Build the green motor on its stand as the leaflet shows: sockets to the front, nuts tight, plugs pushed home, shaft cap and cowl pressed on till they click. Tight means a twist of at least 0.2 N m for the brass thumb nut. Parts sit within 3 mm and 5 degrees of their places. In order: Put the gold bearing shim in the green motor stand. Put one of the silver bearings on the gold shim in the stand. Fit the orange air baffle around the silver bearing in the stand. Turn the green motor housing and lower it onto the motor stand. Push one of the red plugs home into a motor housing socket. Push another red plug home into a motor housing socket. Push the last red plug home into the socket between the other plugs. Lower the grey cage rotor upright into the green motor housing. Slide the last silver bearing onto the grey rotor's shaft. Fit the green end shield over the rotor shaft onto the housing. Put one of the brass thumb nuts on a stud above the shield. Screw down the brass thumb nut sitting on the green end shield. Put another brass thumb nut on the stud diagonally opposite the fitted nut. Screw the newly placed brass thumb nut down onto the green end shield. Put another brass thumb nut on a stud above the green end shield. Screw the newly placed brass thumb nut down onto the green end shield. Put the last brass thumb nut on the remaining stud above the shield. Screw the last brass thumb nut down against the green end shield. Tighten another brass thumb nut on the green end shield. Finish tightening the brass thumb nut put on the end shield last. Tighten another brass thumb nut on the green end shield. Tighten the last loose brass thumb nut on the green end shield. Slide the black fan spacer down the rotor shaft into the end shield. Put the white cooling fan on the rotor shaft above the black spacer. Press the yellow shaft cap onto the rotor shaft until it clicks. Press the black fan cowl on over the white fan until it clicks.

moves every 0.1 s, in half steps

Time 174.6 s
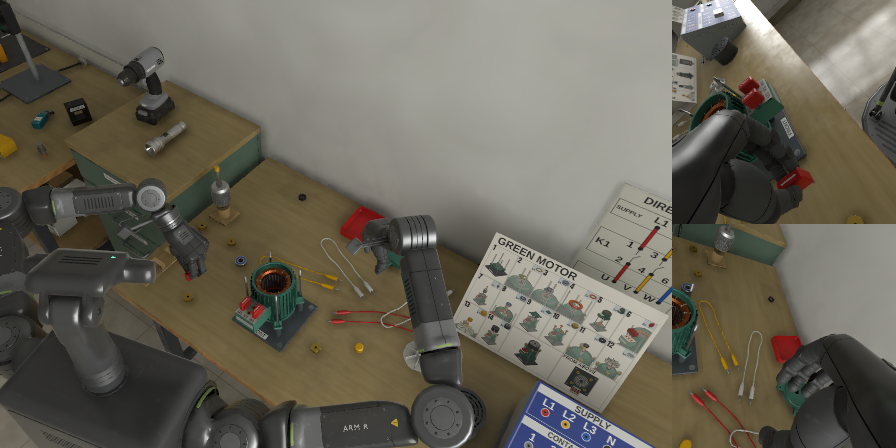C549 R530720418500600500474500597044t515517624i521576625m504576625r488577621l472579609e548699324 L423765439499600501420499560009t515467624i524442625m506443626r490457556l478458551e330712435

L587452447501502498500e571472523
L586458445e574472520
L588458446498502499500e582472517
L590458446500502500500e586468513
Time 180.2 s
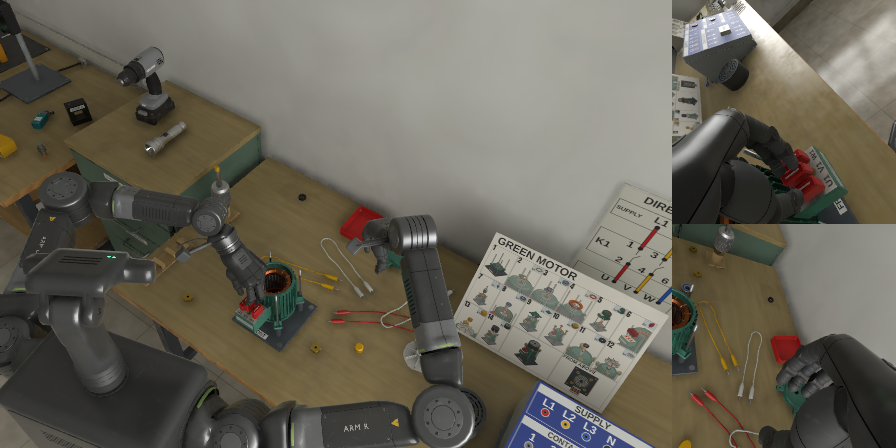C549 R530720418500600500474500597044t515517624i521576625m504576625r488577621l472579609e548699324 L457761419499600500422499563018t515470625i524438625m506437625r490459561l479461556e364706441

L496514500r500500502
Li499498501r500500502
Lr500500502
Li500497502m500499502
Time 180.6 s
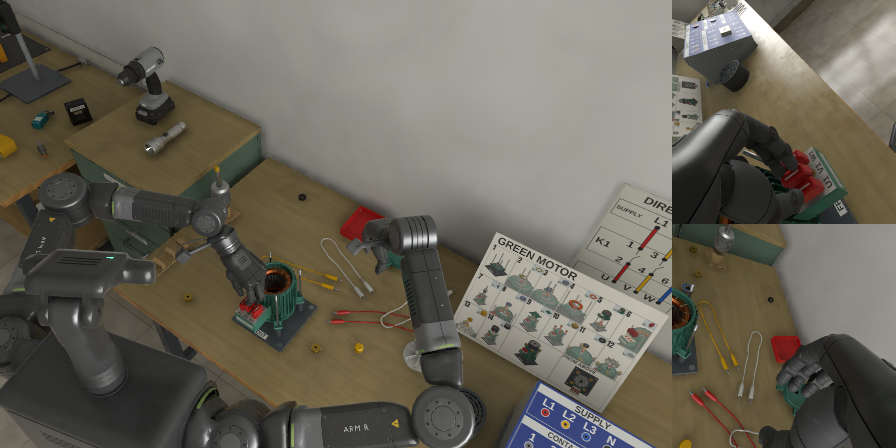C549 R530720418500600500474500597044t515517624i521576625m504576625r488577621l472579609e548699324 L457761419500600500422500563017t515470625i523439624m506437625r490459564l479461559e364706442

Li500496502
hold
Lm500499501
Li501496501
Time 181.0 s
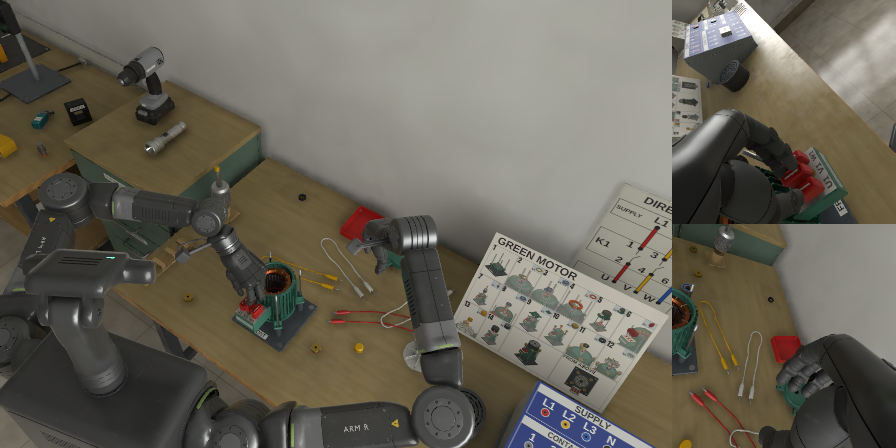C549 R530720418500600500474500597044t515517624i521576625m504576625r488577621l472579609e548699324 L457762419500600500422500563019t515470625i523437626m506437626r490459565l479461559e364707442

Lm500499500
hold
L497508501
L497510501i500501500
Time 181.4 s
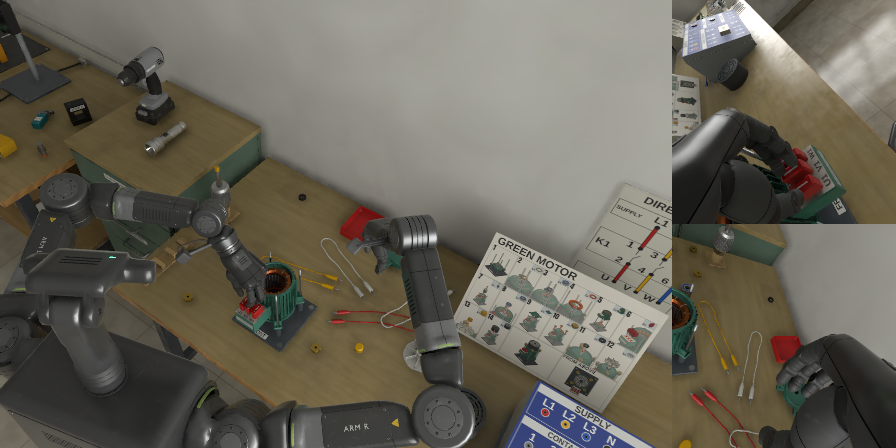C549 R530720418500600500474500597044t515517624i521576625m504576625r488577621l472579609e548699324 L457763419499600500422499563020t515470625i524434626m506436626r490459565l479461559e364707442

L496512500
L495512502i500502499e503494499
L495514502e504498500
L497514503i500502499m499500500e504500500
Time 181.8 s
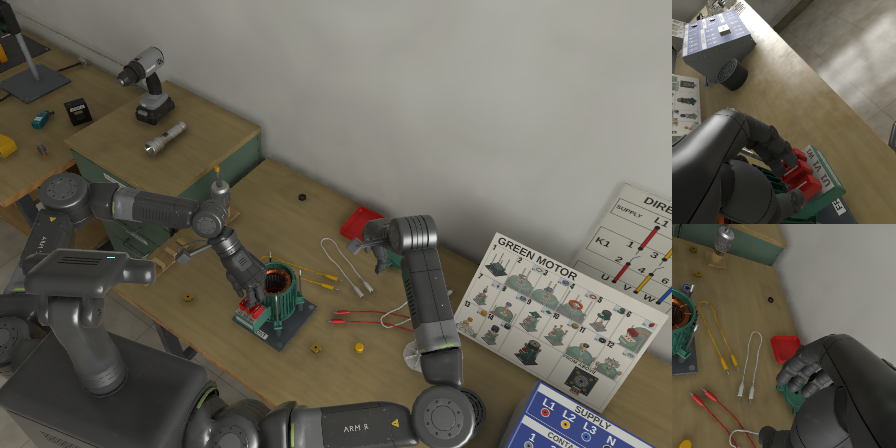C549 R530720418500600500474500597044t515517624i521576625m504576625r488577621l472579609e548699324 L457763419500600500422500563020t515470625i524435626m506437625r490459565l479461559e364706442

L497516503m499500500
L495516502m500499501
L495518502i499502500
L494518504
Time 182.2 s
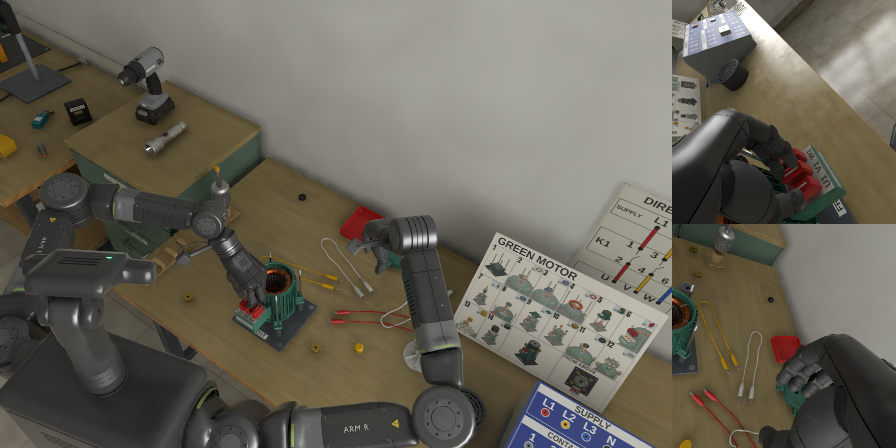C549 R530720417500600500474500597044t515517624i521576625m504576625r488577621l472579609e548699324 L458764419500600500422500563019t515470625i524436625m506437625r490459565l479461559e364707442

Li499503500
hold
Lm501499500
L495508502
L495490502i499504500
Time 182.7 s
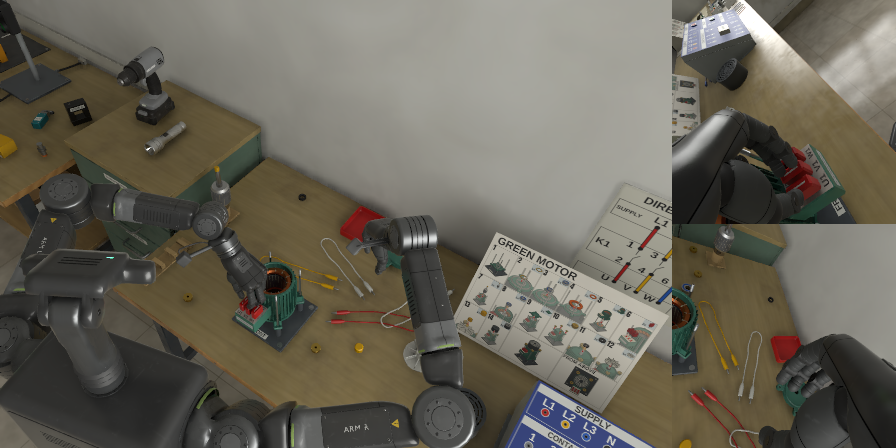C549 R530720418500600500474500597044t515517624i521576625m504576625r488577621l472579609e548699324 L458764419500600500422500563019t515470625i524435625m507437625r490459565l479461559e364707442

L495464502
L498430499i500501500r500500501
L499412497i501498500m499500500l500500501e501454492
L499412497t500499500e503454493
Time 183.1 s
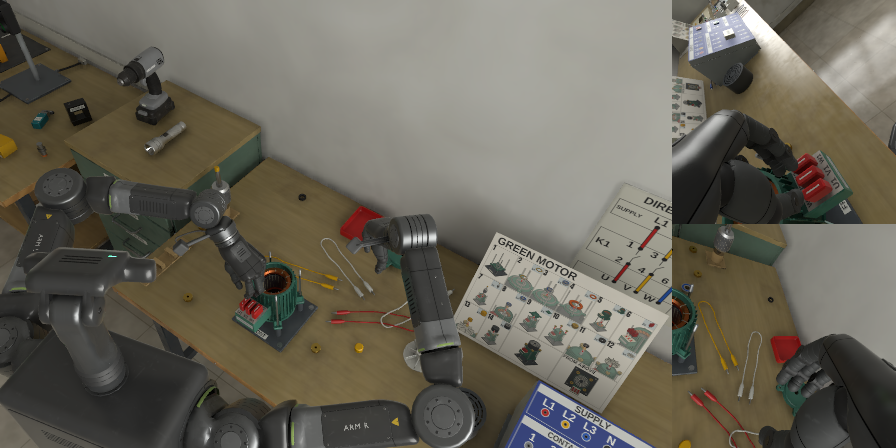C549 R530720418500600500474500597044t515517624i521576625m504576625r488577621l472579609e548699324 L457753419499600501422499563018t515470625i523438625m507436625r490459565l479461559e363701441

L499426497e506466492
L499456497e504482495
L498484499e503490497
Le503496499
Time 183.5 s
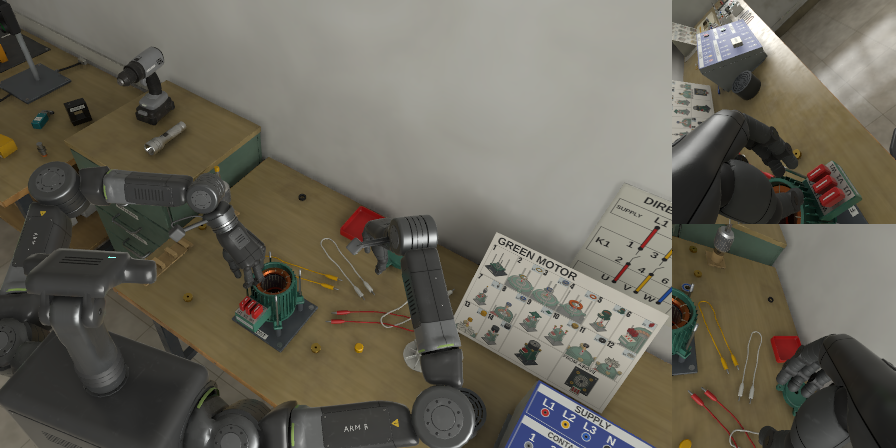C549 R530720418500600500474500597044t515517624i521576625m504576625r488577621l472579609e548699324 L457743419499600501422499563018t515469625i524437625m506436625r490459566l478461560e364696439

hold
hold
L496498498
hold
L494498499
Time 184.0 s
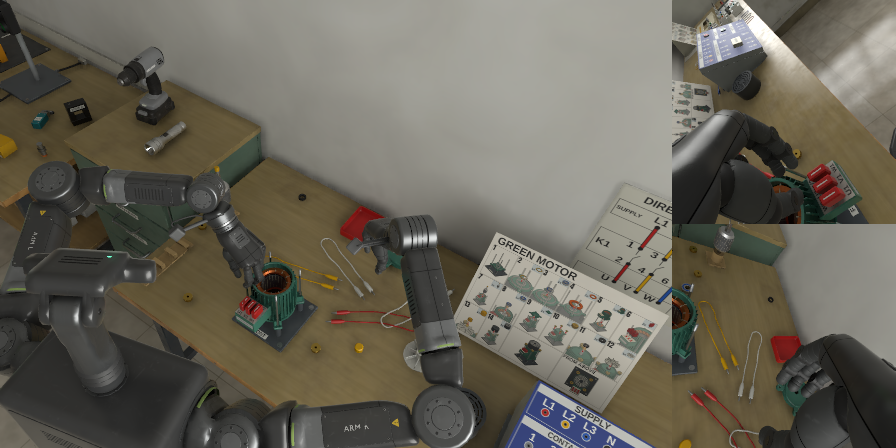C549 R530720418500600500474500597044t515517624i521576625m504576625r488577621l472579609e548699324 L457743419499600501422499563018t515469625i524437625m506436625r490459566l478461560e364696439

hold
hold
hold
B502498500
B510491500
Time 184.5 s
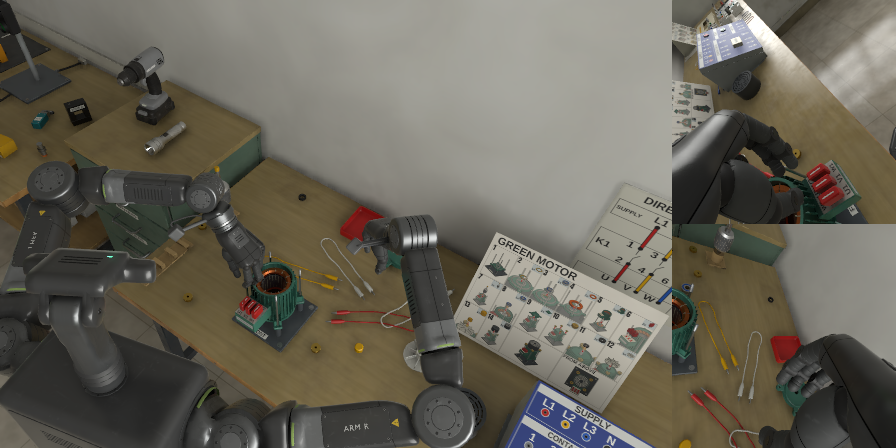C549 R530720418500600500474500597044t515517624i521576625m504576625r488577621l472579609e549699324 L457743419499600501422499563018t515469625i524437625m506436625r490459566l478461560e364696440

B522481500
B533471500
B539464500
B543460500
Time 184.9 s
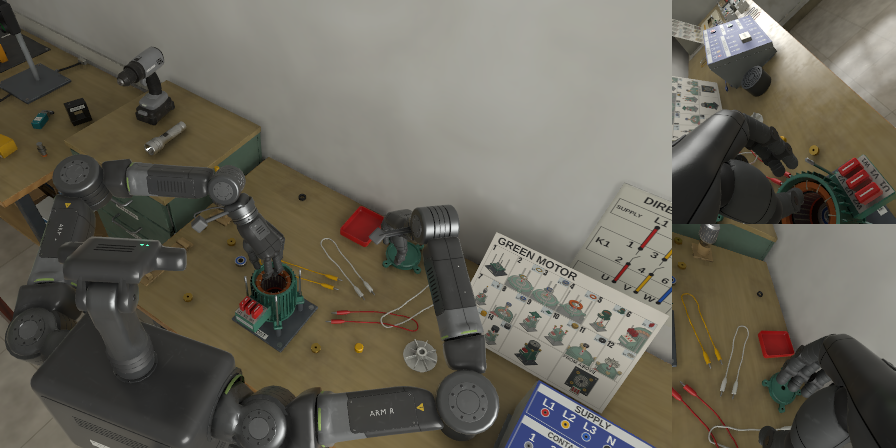C549 R544720426500600500474500597044t515517624i521576625m504576625r488577621l472579609e563699331 L471743427499600501422499563018t515469625i524437625m506436625r490459566l478461560e378696447

B542462500
B537467500
B527476500
B516486500
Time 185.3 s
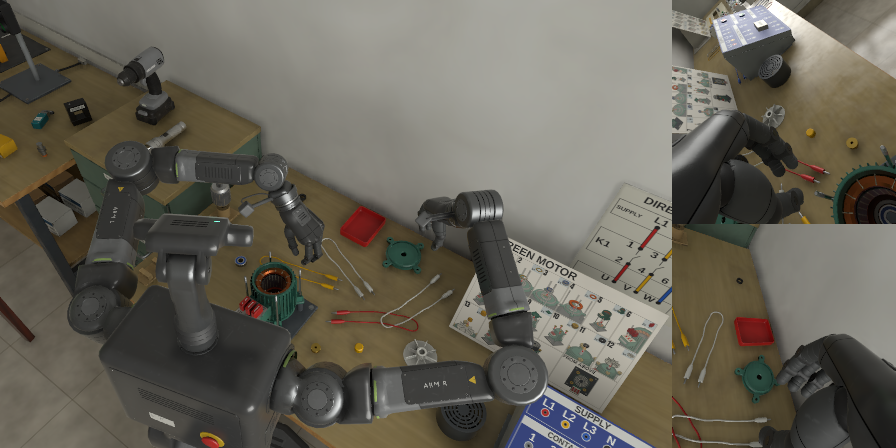C549 R565721436500600500474500597044t515517624i521576625m504576625r488577621l472579609e582699341 L491743438498600500422498563018t515469625i524437625m506436625r490459566l478461560e396696457

hold
hold
hold
hold
